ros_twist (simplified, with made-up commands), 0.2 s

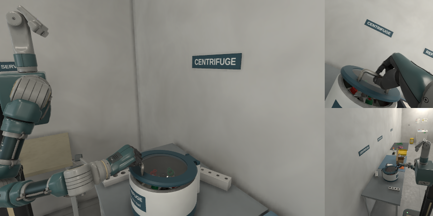R 366 -379 245, 75 26 -61, 64 -2 77, 1, tips 15 35 125, 17 55 125, 6 45 63, -10 43 56, -22 42 51. Base. Camera 131 -966 605, 49 83 -25, 86 -51 -3

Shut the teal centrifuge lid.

twist: {linear: {x: -0.013, y: 0.000, z: -0.046}, angular: {x: 0.00, y: -0.11, z: 0.01}}
gripper: {position: 0.000}
thumb: {thumb_x: 0.003, thumb_y: 0.001, thumb_z: -0.007}
index: {index_x: -0.001, index_y: 0.006, index_z: 0.002}
middle: {middle_x: 0.000, middle_y: 0.000, middle_z: 0.000}
ring: {ring_x: 0.000, ring_y: 0.000, ring_z: 0.000}
little: {little_x: 0.000, little_y: 0.000, little_z: 0.000}
cmd_vel: {linear: {x: 0.000, y: 0.000}, angular: {z: 0.00}}
